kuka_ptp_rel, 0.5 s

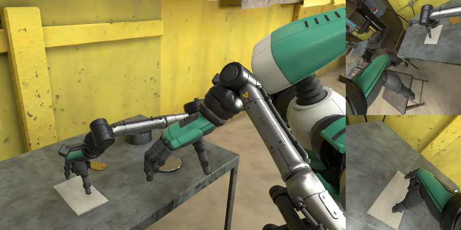R joints 107 -3 -64 37 25 -83 79, 815 -65 643, 5 5 -100, 74 -67 0, 66, tips 15 -9 124, 15 102 125, 6 44 74, -10 40 66, -22 39 59. L joints 116 61 -53 130 76 -102 62, 523 180 847, 0 0 -100, -100 0 0, 96, tips 15 12 123, 21 -106 124, 4 -106 125, -13 -107 122, -28 -104 102. Torso joints 13. Camera 563 713 1185, -4 -93 -37, -100 3 2

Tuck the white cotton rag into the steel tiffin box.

R: PTP_REL {A1 0.05, A2 0.49, A3 -2.40, A4 0.09, A5 2.01, A6 0.79, A7 0.95}
R: GRIP(66.8)
L: PTP_REL {A1 -0.14, A2 -0.01, A3 -0.13, A4 -0.01, A5 -0.13, A6 0.11, A7 0.00}
